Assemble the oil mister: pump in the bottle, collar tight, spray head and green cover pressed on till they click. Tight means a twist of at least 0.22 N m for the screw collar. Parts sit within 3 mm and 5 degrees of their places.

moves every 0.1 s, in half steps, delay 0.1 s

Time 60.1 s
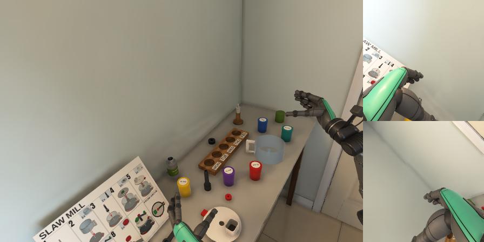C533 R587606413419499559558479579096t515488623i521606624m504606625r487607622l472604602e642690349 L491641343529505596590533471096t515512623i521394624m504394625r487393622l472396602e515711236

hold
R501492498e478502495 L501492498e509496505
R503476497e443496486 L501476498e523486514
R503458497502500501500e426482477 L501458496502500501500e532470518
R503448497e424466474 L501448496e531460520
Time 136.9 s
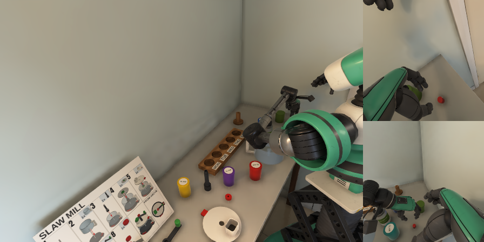C533 R669641503441579485474498596096t515488623i521606624m504606625r488607621l472604602e751656439 L641689513500600499437499422034t515477624i524429625m506429625r490460566l478461560e565660439

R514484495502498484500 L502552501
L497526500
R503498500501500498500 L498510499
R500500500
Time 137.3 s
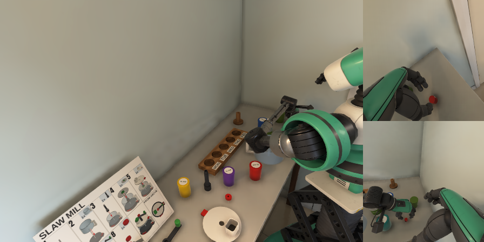C533 R673638502452586486472500596096t515488623i521606624m504606625r488607621l472604602e753650442 L642701513500600499439500421034t515477624i524429625m506429625r490460566l478461560e566664437

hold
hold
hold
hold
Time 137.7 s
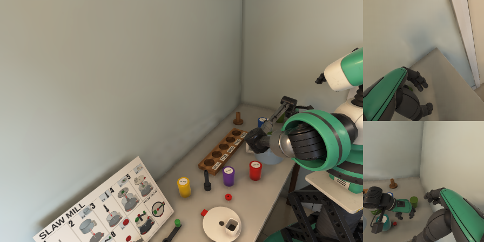C533 R673638502452586486472500596096t515488623i521606624m504606625r488607621l472604602e753650442 L642701513500600500438500421034t515477624i524429625m506429625r490460566l478461560e566664437

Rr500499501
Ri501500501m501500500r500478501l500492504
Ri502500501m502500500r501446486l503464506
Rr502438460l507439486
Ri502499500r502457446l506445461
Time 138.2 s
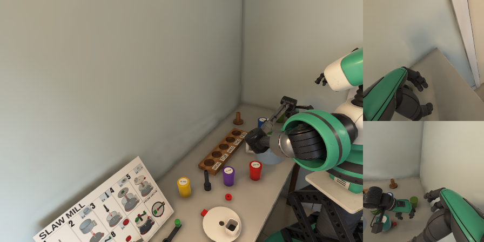C533 R673638502452586486472500596096t515488623i523607624m505606625r488568617l474582609e753650442 L642701513500600499439500421034t515477624i524429625m506429625r490460566l478461560e566664437

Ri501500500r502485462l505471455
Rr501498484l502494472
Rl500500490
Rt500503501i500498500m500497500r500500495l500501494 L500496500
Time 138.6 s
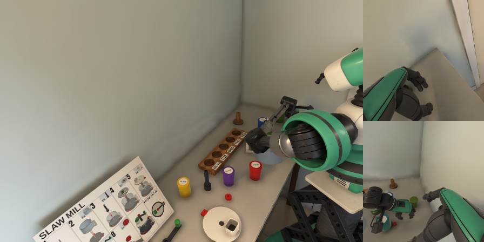C533 R673638502452586486472500596096t515488623i524604625m506606625r490540571l479538564e753650442 L642701513500600499439500421034t515477624i524429625m506429625r490460566l478461560e566664437

Rt500508502i500492501m500492500 L500476500
Rt500511501i500489500m500488500 L501452498
Rt500512501m500488500r500500499 L498426499
R500502500t500510500m500488500 L495408496
